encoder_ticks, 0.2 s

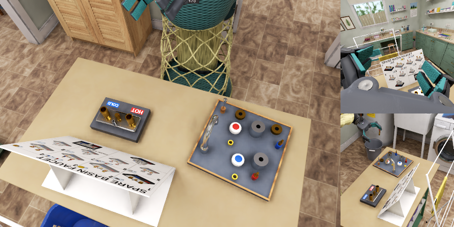R joints 141 25 72 122 60 101 136, 680 -39 477, 90 -38 -23, -44 -79 -43, 112. Torso joints 603. Camera 1110 117 834, -47 -14 -87, -17 98 -7
3648,2336,2862,3435,2728,3195,3591,112,603

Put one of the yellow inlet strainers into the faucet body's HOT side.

3640,2331,2862,3430,2735,3186,3580,112,602
